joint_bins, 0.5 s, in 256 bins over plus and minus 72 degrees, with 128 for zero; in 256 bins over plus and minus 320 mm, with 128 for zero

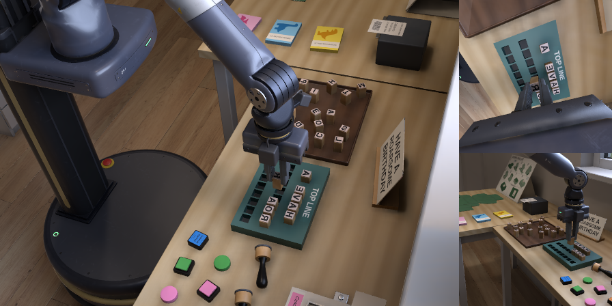R joints 20 65 60 1 55 72, 604 -195 83, 1 1 -100, 100 -3 1, 17. Torso joints 547. Base. Camera 850 -839 869, -33 62 -72, 92 37 -10

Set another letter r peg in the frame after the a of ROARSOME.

129 129 128 128 127 125 0 128 128 128 128
